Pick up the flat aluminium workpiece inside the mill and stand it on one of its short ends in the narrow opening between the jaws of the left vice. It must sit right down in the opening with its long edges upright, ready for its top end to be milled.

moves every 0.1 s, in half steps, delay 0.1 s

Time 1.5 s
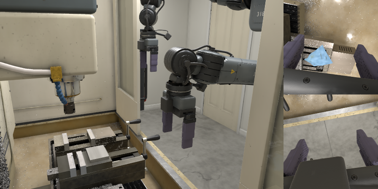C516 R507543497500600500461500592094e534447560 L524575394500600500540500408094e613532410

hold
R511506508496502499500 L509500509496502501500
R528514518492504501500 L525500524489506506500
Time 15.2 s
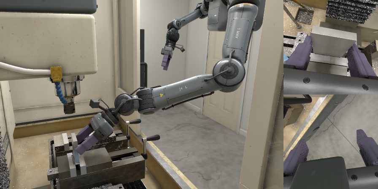C516 R537561615474591468521537590094e611468676 L444596421425557468461499592065e571537432

L500506500
hold
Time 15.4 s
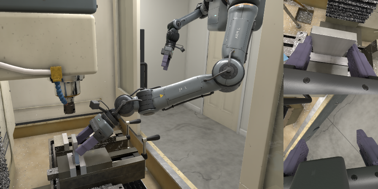C516 R537561615474591468521537590094e611468676 L444597421425557468461499592065e571537433

hold
hold
L500510500e499504510
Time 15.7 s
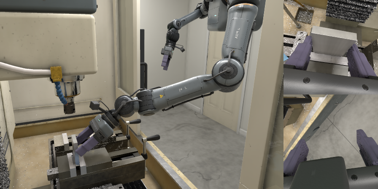C516 R537561615474591468521537590094e611468676 L444598421425557468461499592065e570537433

L500522500e494506515
L500526500
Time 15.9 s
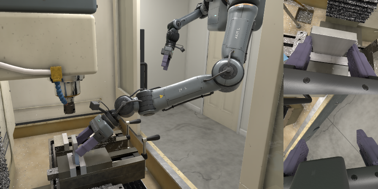C516 R537561615473591468521537590094e611468676 L444599421425558468461499592065e570537434

L500522500
L500516500
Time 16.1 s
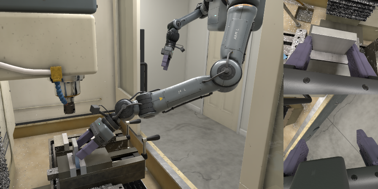C516 R537561615474591468521537590094e611468676 L444602421425557468461499592065e569538435

L500512500500500500520
L500506500
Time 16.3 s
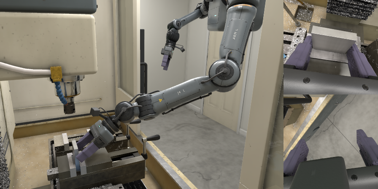C516 R537561615474591468521537590094e611468676 L444604421425557468461499592065e569538436

hold
hold
